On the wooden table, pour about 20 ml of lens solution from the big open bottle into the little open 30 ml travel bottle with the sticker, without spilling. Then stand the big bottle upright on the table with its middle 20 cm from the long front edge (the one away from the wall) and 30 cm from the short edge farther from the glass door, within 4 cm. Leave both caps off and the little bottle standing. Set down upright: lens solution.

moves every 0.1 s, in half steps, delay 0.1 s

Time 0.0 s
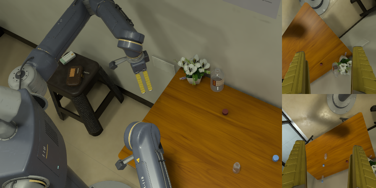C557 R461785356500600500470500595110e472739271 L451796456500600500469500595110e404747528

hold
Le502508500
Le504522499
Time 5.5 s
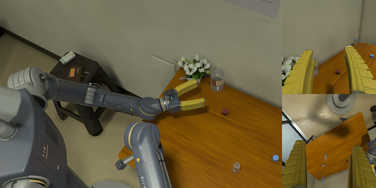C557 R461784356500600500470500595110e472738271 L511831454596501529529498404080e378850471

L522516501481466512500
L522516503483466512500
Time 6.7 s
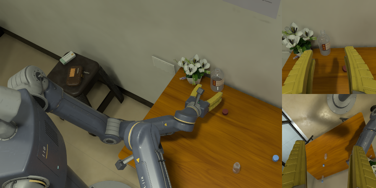C557 R461785356500600500470500595110e472738271 L522845463543542580588498453080e412843422

L525552553498486510500
L530560564
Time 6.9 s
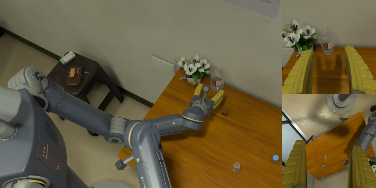C557 R461784356500600500470500595110e472738271 L525851469539543581590500457080e417840422

L527554560
L519536541
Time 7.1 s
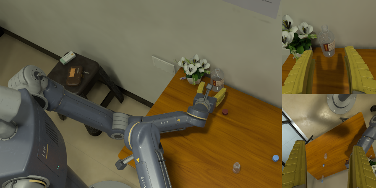C557 R461784356500600500470500595110e472738271 L527855473539543581590500457080e419838427

L508518518
hold
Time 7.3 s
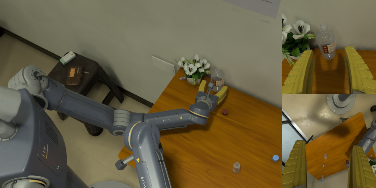C557 R461785356500600500470500595110e472738271 L528857476539544581590500457080e419838429

hold
hold
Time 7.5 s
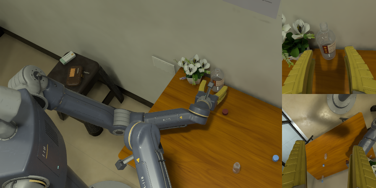C557 R461784356500600500470500595110e472738271 L528857476539544581590500456080e419838429

L505504513
L509508531
